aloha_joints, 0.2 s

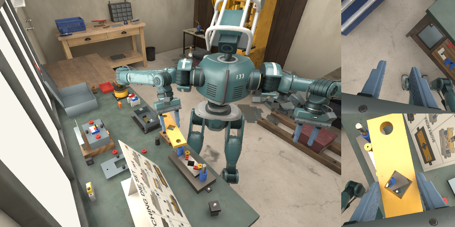R joints 103 74 -81 134 -84 82 30, 377 -231 239, 34 21 -91, 52 -86 0, 56. L joints 98 76 -73 127 -85 95 41, 387 295 250, 30 -5 -95, -19 -98 -1, 38. Torso joints 404. Base. Camera 982 -98 788, -77 -17 -61, -19 98 -3
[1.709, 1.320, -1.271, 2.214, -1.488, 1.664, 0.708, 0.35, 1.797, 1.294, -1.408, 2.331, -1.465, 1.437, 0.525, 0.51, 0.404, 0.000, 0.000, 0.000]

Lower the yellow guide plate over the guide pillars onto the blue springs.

[1.708, 1.324, -1.271, 2.217, -1.487, 1.663, 0.707, 0.35, 1.760, 1.122, -1.409, 2.285, -1.500, 1.395, 0.529, 0.42, 0.404, 0.000, 0.000, 0.000]
